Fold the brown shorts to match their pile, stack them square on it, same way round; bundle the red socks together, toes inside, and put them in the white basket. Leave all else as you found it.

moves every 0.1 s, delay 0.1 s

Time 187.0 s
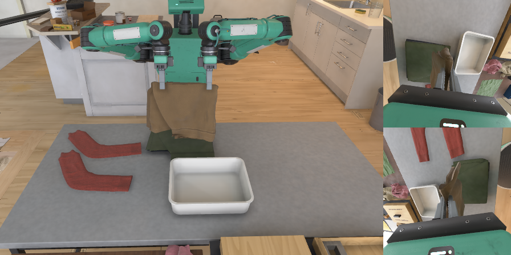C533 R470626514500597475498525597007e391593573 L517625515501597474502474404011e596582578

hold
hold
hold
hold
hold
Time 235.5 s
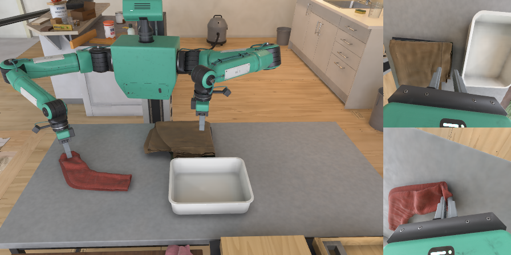C533 R367701500514597479450525583005e292632573 L510659497500600500492500400029e583606556

R502490497505500504500
R503489496506500504500
R503489496507500504500
R504490496508500504500
R504489495507500505500
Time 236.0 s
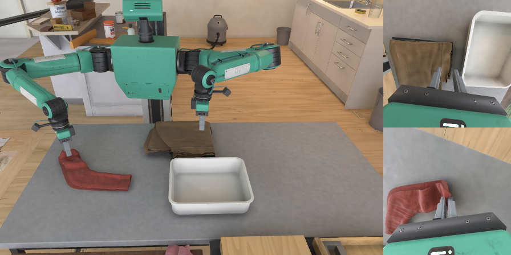C533 R369696498507599489448513585005e297629565 L510659497500600500492500400029e583606556

R505490494507500505500
R505490494507500505500
R506491493508500505500
R506491493507500505500
R506492492507500504500
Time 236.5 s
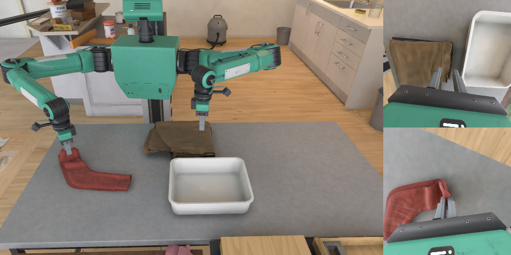C533 R371691494498600503448496585005e305625556 L510659497500600500492500400029e583606556

R506492492507500504500
R507494492507500505500
R507495491507500505500
R507496491508500505500
R506498491507500505500
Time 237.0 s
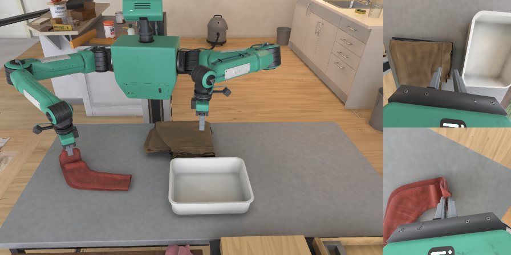C533 R375688489490598516449481584005e315623546 L510659497500600500492500400029e583606556

R506500491507500505500
R506501491507500504500
R506502492507500504500
R506503493507499504500e526501484
R505503493507499505500e527499485
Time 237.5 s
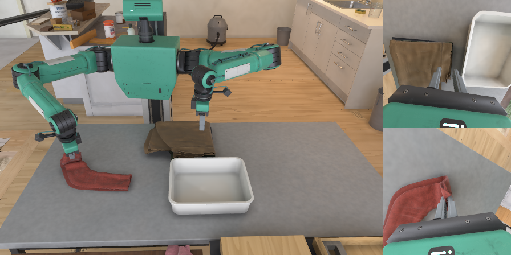C533 R378688484482594530451465580005e327623537 L510659497500600500492500400029e583606556

R505503493507500505500e528498486
R504504494507500505500e528499487
R504505495507500505500e528500488
R503506495507500504500e528503488
R503507496507500504500e528504489
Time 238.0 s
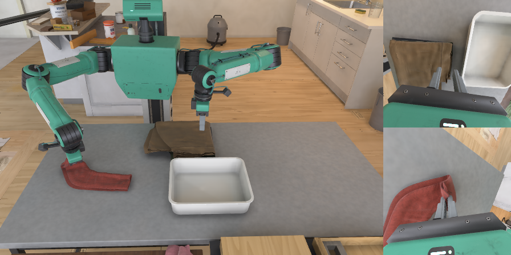C533 R380690480475588541454452575005e341622530 L511659497500600500492500400029e583606556

R502507497507500504500e527506490
R502506498506500504500e525507491
R501505499505500503500
R501504500504500503500
R500504501503500502500
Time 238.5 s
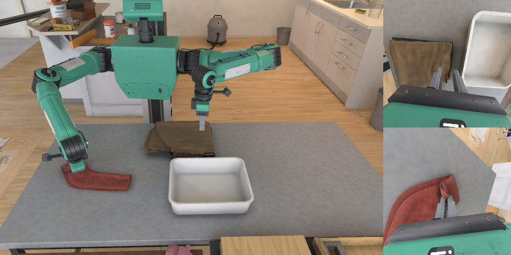C533 R382694478469580552458440568005e353624526 L511659497499600500492500400029e583606556

R499503501502500502500
R499501501
hold
hold
hold
hold
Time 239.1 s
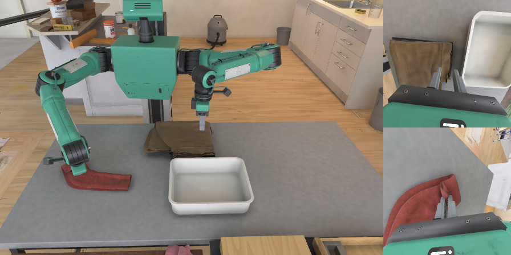C533 R382696478467577555460436566005e356626525 L511659497499600500492500400029e583606556

R498499501
hold
R498499501
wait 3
R499499501500500500512
hold
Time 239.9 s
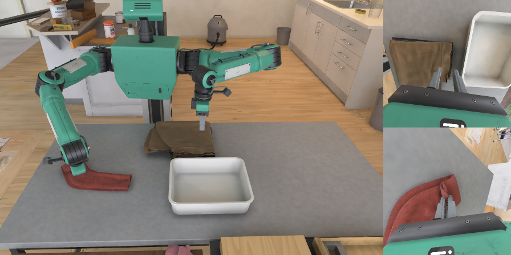C533 R382696477467577555460436566005e355626525 L511659497499600500492500400029e583606556

R499499502
hold
hold
hold
R501499498498500498500
R503499495495500497500
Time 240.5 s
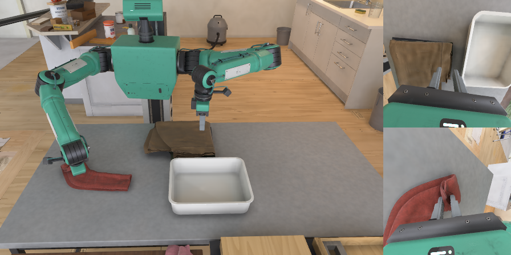C533 R382696478467577555460436566017e355626525 L511659497499600500492500400029e583606556

R504499494494500496500
R504499494494500496500
R504499494494500496500
R504500493494500496500
R504500493494500496500
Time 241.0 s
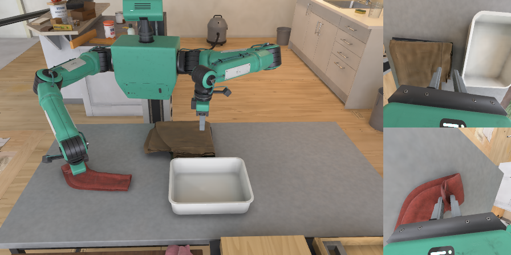C533 R384696474472584546456446572017e353625525 L511659497499600500492500400029e583606556

R504499494494500496500
R504498494493500496500
R504497494493500496500
R503493494494500497500
R503490494494500497503
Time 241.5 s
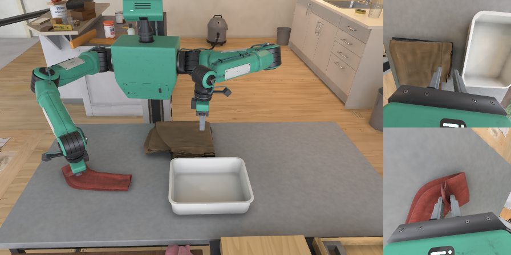C533 R387695470478591536453458577017e351623526 L511659497499600500492500400029e583606556

R502491496495500497500
R501493499497500497503
R500493501497500498500
R499491501496500497506
R498489502495500497500
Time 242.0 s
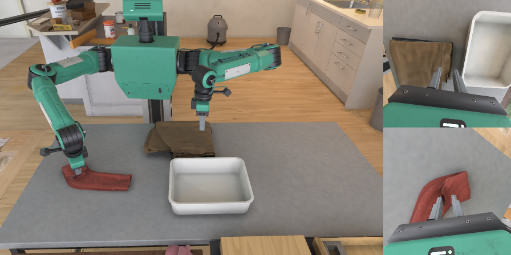C533 R388692468482594530451465580023e348620528 L511659497499600500492500400029e583606556

R497487504494500496506
R496488506493500496500
R494489508493500496505
R493491510493500496500
R493494511493500495506
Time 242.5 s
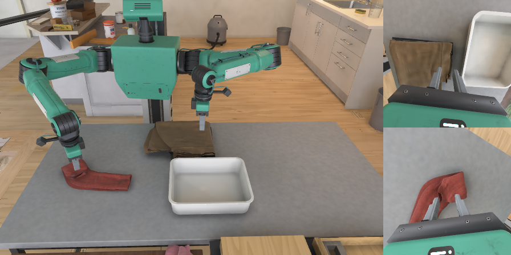C533 R386685470489598518449479584040e338616533 L511659497499600500492500400029e583606556

R493496511494500495500
R492496511494500496506e480495513
R492498512493500496500
R492499512493500496500
R492500512494500495500
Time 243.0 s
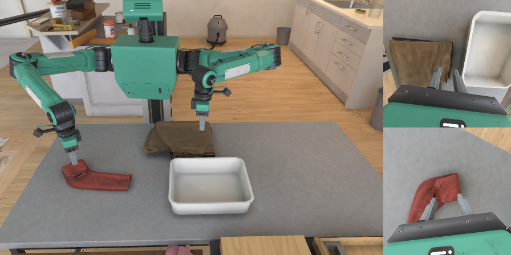C533 R383684476496600505448494585052e325613541 L511659497499600500492500400029e583606556

R492501512494500495500
R492502512494500496500
R493503511494500496500
R494503510494500497500
R495503508495500497500
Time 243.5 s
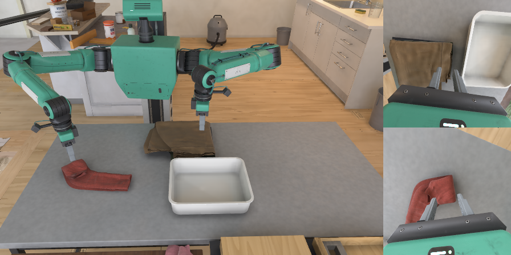C533 R379685482504600494448508585052e313614549 L510659497499600500492500400029e583606556

R496502506496500498500
R497502505497500498500
R499501503
hold
hold
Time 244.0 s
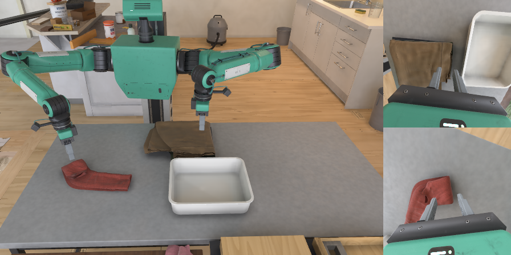C533 R377687484507599488448514584052e308616554 L510659497500600500492500400029e583606556

hold
R500502501
R500504501
R500507500
R500509499501500500500
R501511499
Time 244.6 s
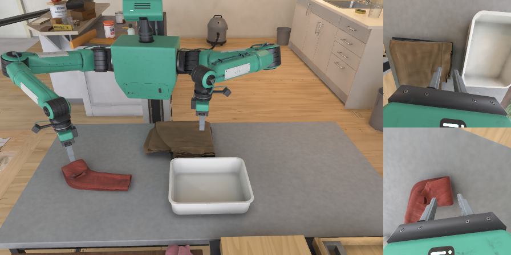C533 R378689484507599488448514584052e308617554 L510659497500600500492500400029e583606556

R501511499
R501511499500500501500
R501510499
R501510500
R500510500
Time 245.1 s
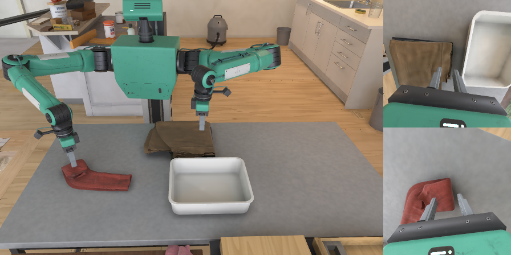C533 R378695483506599489448512585052e310619551 L510659497500600500492500400029e583606556

R500508500
R500505500500501500500
R500502500
R500500500500500500500
R500499501
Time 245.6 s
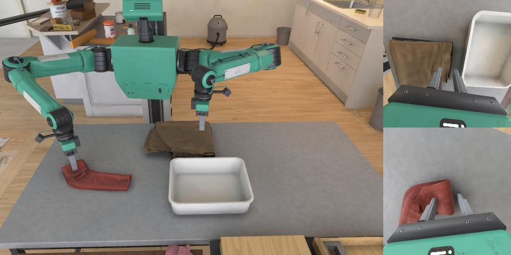C533 R378699482506599490449512585052e311621551 L510659497500600500492500400029e583606556

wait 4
R501499500
hold
R500499501
hold
hold
hold
R500500501
R500501501
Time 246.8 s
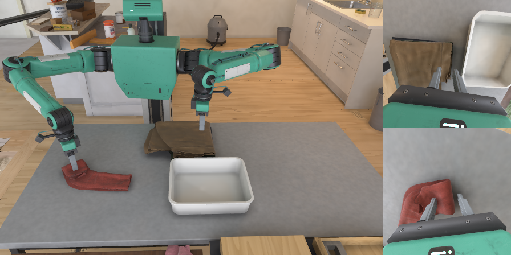C533 R379699482506599490449512585052e311621550 L510659497500600500492500400029e583606556

R500502501
R500502500
R500503500
R500503501
R500502501
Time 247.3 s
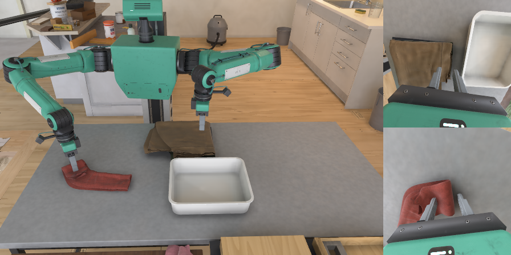C533 R379700482506599490449512585052e311622550 L510659497500600500492500400029e583606556

R500502501
hold
R500501501
R500501501
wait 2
R500501501500500500496
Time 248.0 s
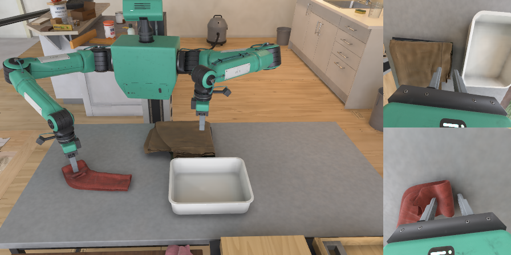C533 R379701482506599489449512585052e311622550 L510659497500600500492500400029e583606556

R500501500
R501502499500500500495
R501501499
R501502499499500499496
R501502499
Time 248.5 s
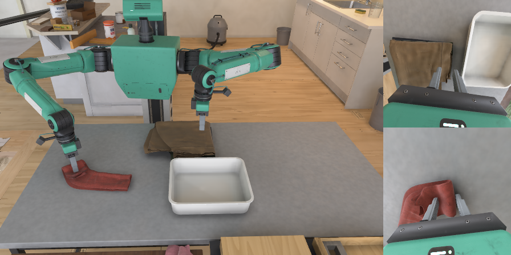C533 R379701481507599489449513585039e311622550 L510659497500600500492500400029e583606556

R501501499499500499493
R501501499499500499500
R501502499498500499497
R501502499
R501502499498500499495
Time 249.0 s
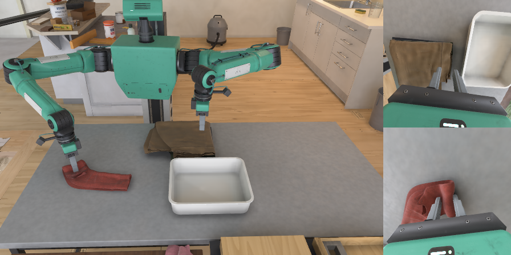C533 R380701480509599485449517584029e311623550 L510659497500600500492500400029e583606556

R501501498498500499500
R501501499498500499496
R501502499497500498500
R500502499497500498495
R501501499496500498500
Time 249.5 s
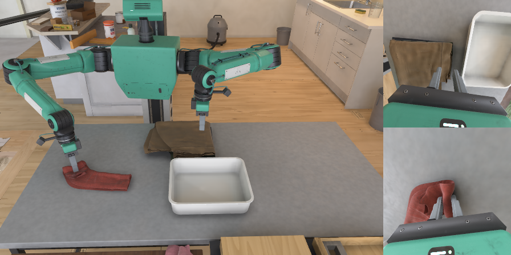C533 R381701479511598481450522584021e310624551 L510659497499600500492500400029e583606556

R501502499496500498495
R501502499495499497500
R500502499495499496496
R500502499495500496500
R500502499496500497496
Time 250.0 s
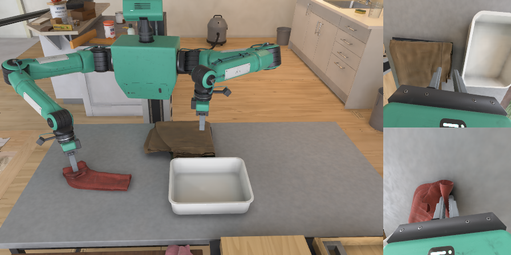C533 R381701478517595473451532581010e307625554 L510659497499600500492500400029e583606556

R500501500
R500502500499500500500
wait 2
R500501501
hold
R500502501
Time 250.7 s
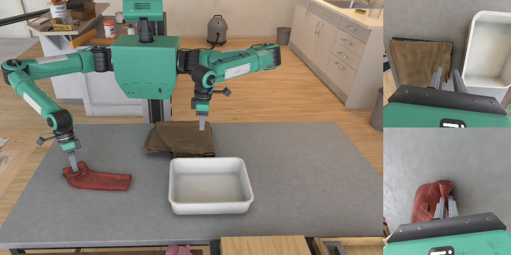C533 R381701477519593469452536580008e305626555 L510659497500600500492500400029e583606556

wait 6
R500499501501499501500
R500499501502498501500
R501498500503497501500
R502496500504496502500
R502493499504495503500
R503492499505494504500
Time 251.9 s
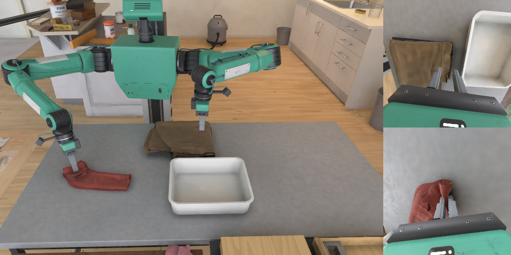C533 R382700477518595474448531579008e307625554 L510659497500600500492500400029e583606556

R504491499506494505500
R505490499506493505500
R506489498506492505500
R506489497506492506500
R506490497506492506500
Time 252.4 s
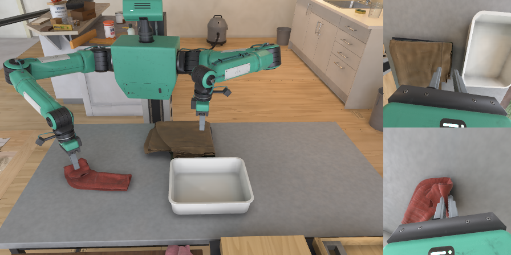C533 R384696476513598485438520575008e313622548 L510659497500600500492500400029e583606556

R506491497506492506500
R507491497506493506500
R507491497506493506500
R508491497505492507500
R508491496505492507500
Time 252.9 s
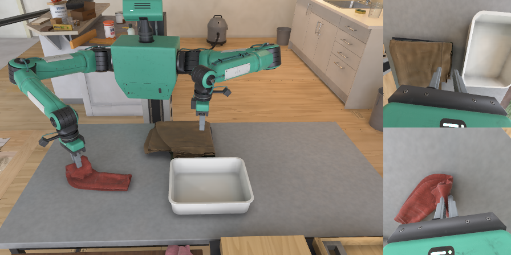C533 R387691474503600498425503566007e323619541 L510659497500600500492500400029e583606556

R509492496505492507500
R509493496505492507500
R509493496505492507500
R509494495504493507500
R509496495504493507500
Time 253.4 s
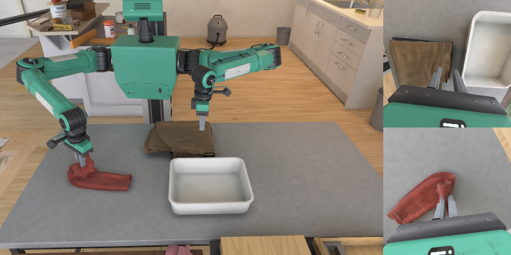C533 R392687471490599507417487554007e335616534 L511659497500600500492500400029e583606556

R509498496504492508500
R509499496504492508500
R509500495503492508500
R508501496503492507500
R508502496503492508500
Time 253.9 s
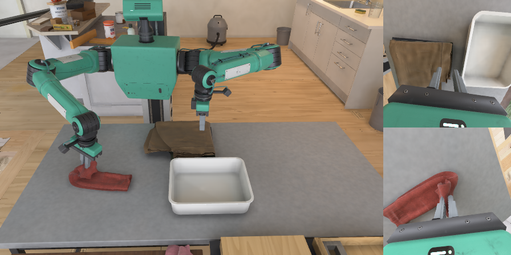C533 R397686468475596512413472541007e349615528 L511659497500600500492500400029e583606556

R507503496503492508500
R507503497503492508500
R506503497502493508500
R506503497502492508500
R506504498502492508500
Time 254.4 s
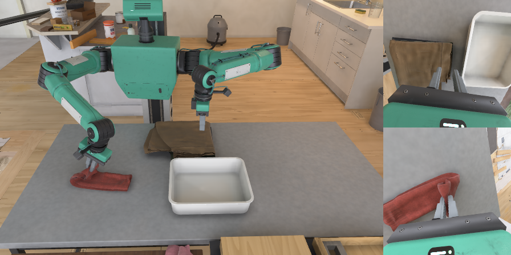C533 R401688465461591513413459528007e362617525 L511659497499600500492500400029e583606556

R505505498502492508500
R505506498501492508500
R504506499501492508500
R503505499501493508500
R502504499501494507500
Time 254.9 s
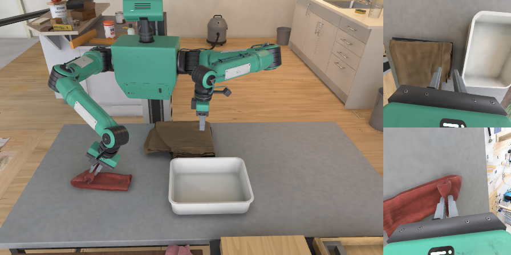C533 R404691463447584509417446514007e372619523 L511659497499600500492500400029e583606556

R502505500500495506500
R501504500500496505500
R500503500500496503500
R499502501500497502500
hold
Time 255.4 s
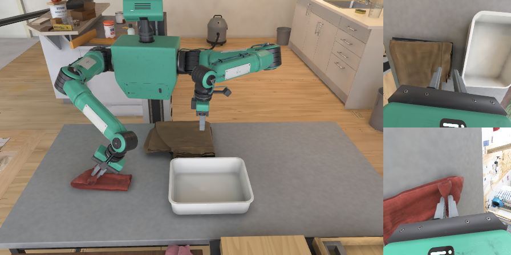C533 R406694462437577504423437505007e378621522 L511659497499600500492500400029e583606556

hold
hold
R499499501500500500512
hold
hold
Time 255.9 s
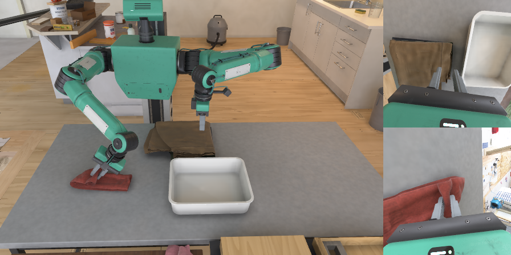C533 R406694463436577504423436504019e378621522 L511659497499600500492500400029e583606556

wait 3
R503499501500500497500
R507499501499501495500
R509499501499501493500
R509500501500500493500
R509500501500500493500e499499501
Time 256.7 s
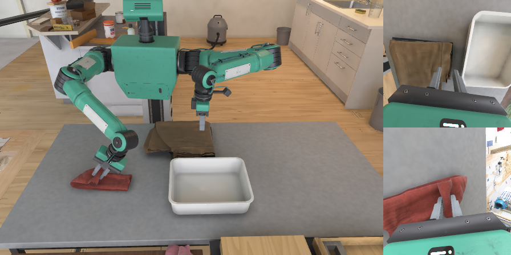C533 R408694462440580504421439505019e377621522 L511659497499600500492500400029e583606556

R509500500499500492500
R509499500499500492500
R509499501500500493500
R509498501500500493500
R509496500499500493500
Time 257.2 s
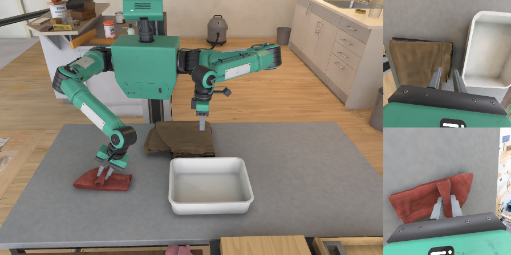C533 R413695462451587503413451505019e375620522 L511659497499600500492500400029e583606556

R508493500499500493500
R508490501500500493500
R505491501499501494500
R502492501499502496506
R500492501499503496500
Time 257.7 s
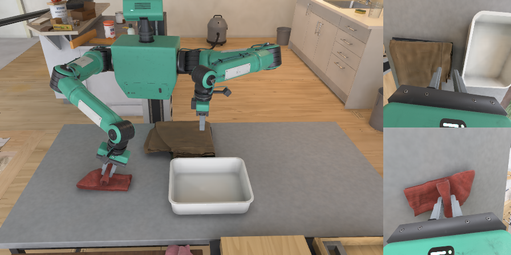C533 R418691462463593502407463506019e373619523 L511659497499600500492500400029e583606556

R499489501499505495508
R496487501498506493500
R493486501497507493506
R490488501497507492500
R489489501498507492506
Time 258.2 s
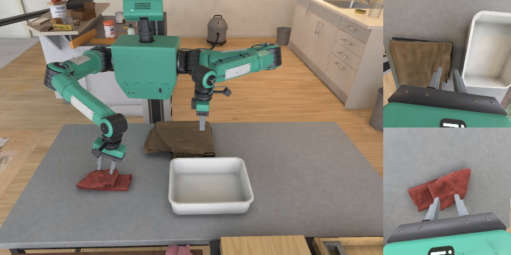C533 R417686462472596502405472516037e366616524 L511659497499600500492500400029e583606556

R487491501498508492500
R485493501497508492506
R484494502497507492500
R484496502498507492506
R484498502498508492500
